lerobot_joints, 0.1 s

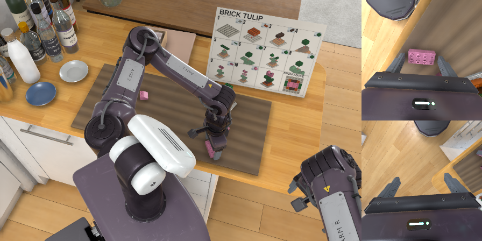R joints -23 146 46 119 -66 46 163, 408 -176 323, 0 0 -100, 0 100 0, 110. L joints 98 47 -119 110 -66 -3 134, 423 211 37, -1 1 -100, 30 95 0, 81. Torso joints 830. Base. Camera -20 -232 1176, 30 45 -84, 83 -56 0
{"right_j1.pos": -23.0, "right_j2.pos": 145.9, "right_j3.pos": 45.8, "right_j4.pos": 118.8, "right_j5.pos": -66.2, "right_j6.pos": 45.6, "right_j7.pos": 163.0, "right_grip.pos": 100, "left_j1.pos": 97.6, "left_j2.pos": 47.0, "left_j3.pos": -119.2, "left_j4.pos": 110.1, "left_j5.pos": -66.4, "left_j6.pos": -3.0, "left_j7.pos": 133.6, "left_grip.pos": 74, "t1.pos": 830.0, "forward.pos": 0.0, "left.pos": 0.0, "turn_left.pos": 0.0}

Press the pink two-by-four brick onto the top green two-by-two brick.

{"right_j1.pos": -23.0, "right_j2.pos": 145.9, "right_j3.pos": 45.8, "right_j4.pos": 118.8, "right_j5.pos": -66.2, "right_j6.pos": 45.6, "right_j7.pos": 163.0, "right_grip.pos": 100, "left_j1.pos": 96.7, "left_j2.pos": 46.7, "left_j3.pos": -119.4, "left_j4.pos": 109.7, "left_j5.pos": -65.8, "left_j6.pos": -3.5, "left_j7.pos": 133.4, "left_grip.pos": 47, "t1.pos": 830.0, "forward.pos": 0.0, "left.pos": 0.0, "turn_left.pos": 0.0}
